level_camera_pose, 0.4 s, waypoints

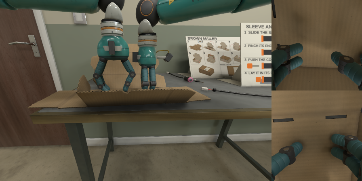R 35 122 331, 0 100 -1, 9 -1 -100, 44, tips 0 -31 145, 12 30 147, -12 30 147. L -65 99 302, -1 100 0, 99 1 10, 44, tips 0 31 145, 12 -29 147, -12 -30 147. Base. Head -4 20. Camera 942, 0 34 94, 100 0 0
R509531333500600499509499400044t500500500i500500500m500500500 L484525326499600500599501510044t500500500i500500500m500500500 B500500500 E500500

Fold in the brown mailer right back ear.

R509534333499600500509500400049t500497501i500500501m500503501 L484533326500600500600500510044t500501500m500499500
